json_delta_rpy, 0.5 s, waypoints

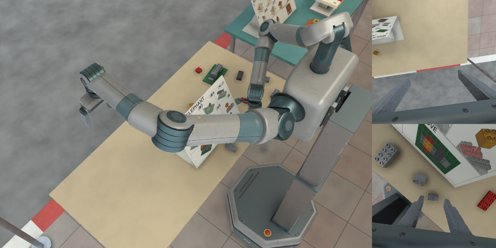R 310 -74 55, 0 0 -100, 59 -81 0, 54. L 645 568 575, 21 0 -98, 0 100 0, 128. Base. Camera -126 924 1658, 37 -40 -84, -78 -63 -4

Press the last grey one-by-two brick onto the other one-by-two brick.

{"right": {"position": {"x": -3.4, "y": 3.8, "z": -9.5}, "rotation": {"roll": 0.1, "pitch": 0.1, "yaw": 1.2}}, "left": {"position": {"x": 0.1, "y": -0.5, "z": 0.2}}, "base": {"forward": -0.1, "left": -0.2, "turn_left": 0.0}}
